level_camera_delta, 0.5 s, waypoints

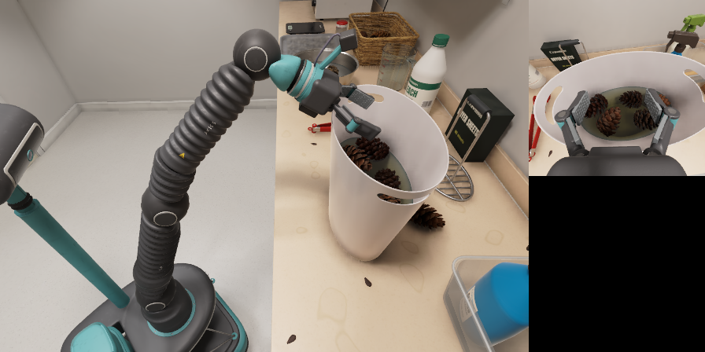R 182 300 442, 87 47 -14, -16 1 -99, 87. Camera 1494, -3 71 71, 100 5 0

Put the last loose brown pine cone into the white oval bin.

R513481534493499487503
